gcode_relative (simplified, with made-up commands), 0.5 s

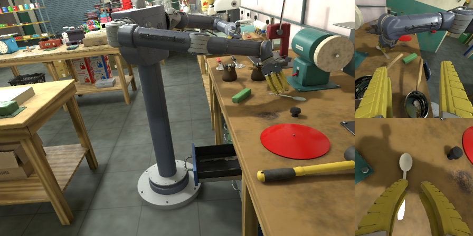R 814 61 366, 51 -25 -82, -24 -96 15, 30. L 501 232 531, 44 -85 -30, -79 -52 32, 110. Camera 1074 -1153 885, -54 70 -46, 82 56 -12

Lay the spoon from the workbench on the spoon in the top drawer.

T1 G91 G1 X0.1 Y-0.9 Z-11.1 A0.0 B0.0 C0.0 S29.0
